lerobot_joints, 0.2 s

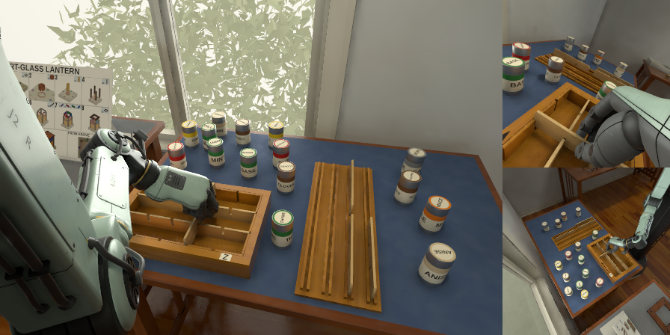R joints -43 -1 90 -42 -96 119, 457 142 68, 25 1 -97, 29 -96 6, 1, tips 19 46 149, 30 67 150, 8 64 150, -14 52 67. Torso joints 819. Base. Camera 18 -219 622, 71 36 -61, 43 -90 -3
{"j1.pos": -43.3, "j2.pos": -1.5, "j3.pos": 89.7, "j4.pos": -42.0, "j5.pos": -95.6, "j6.pos": 119.2, "grip.pos": 0, "thumb_x.pos": 19.4, "thumb_y.pos": 45.7, "thumb_z.pos": 148.8, "index_x.pos": 30.3, "index_y.pos": 66.6, "index_z.pos": 150.0, "middle_x.pos": 8.0, "middle_y.pos": 64.0, "middle_z.pos": 150.0, "ring_x.pos": -13.8, "ring_y.pos": 51.5, "ring_z.pos": 67.2, "t1.pos": 819.4, "forward.pos": 0.0, "left.pos": 0.0, "turn_left.pos": 0.0}

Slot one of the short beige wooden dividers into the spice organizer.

{"j1.pos": -43.3, "j2.pos": -1.2, "j3.pos": 87.1, "j4.pos": -41.9, "j5.pos": -93.7, "j6.pos": 120.8, "grip.pos": 0, "thumb_x.pos": 19.2, "thumb_y.pos": 55.9, "thumb_z.pos": 145.7, "index_x.pos": 29.7, "index_y.pos": 61.9, "index_z.pos": 148.6, "middle_x.pos": 7.4, "middle_y.pos": 56.7, "middle_z.pos": 146.4, "ring_x.pos": -13.8, "ring_y.pos": 51.6, "ring_z.pos": 67.1, "t1.pos": 819.4, "forward.pos": 0.0, "left.pos": 0.0, "turn_left.pos": 0.0}
